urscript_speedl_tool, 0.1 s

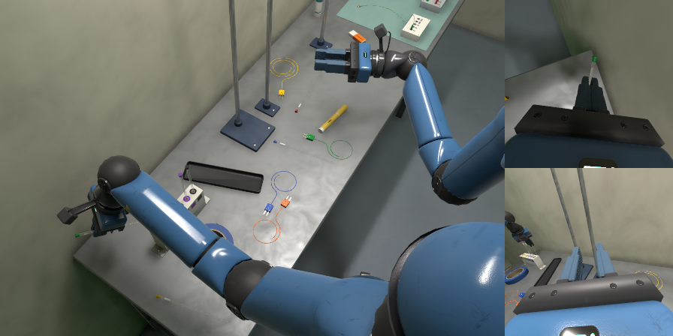R 164 738 799, -99 1 12, 12 0 99, 28. L -347 856 392, -43 90 -7, -42 -13 90, 4. Base. Camera 946, -1 84 54, 100 1 0

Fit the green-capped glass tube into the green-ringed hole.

speedl(in_tool([0.000, 0.000, 0.000, 0.00, 0.00, 0.00]), a=5) # right
rq_move(178) # right
speedl(in_tool([0.000, 0.016, -0.081, -0.27, 0.57, 0.21]), a=5) # left
rq_move(240) # left
set_base([0.000, 0.000, 0.00])
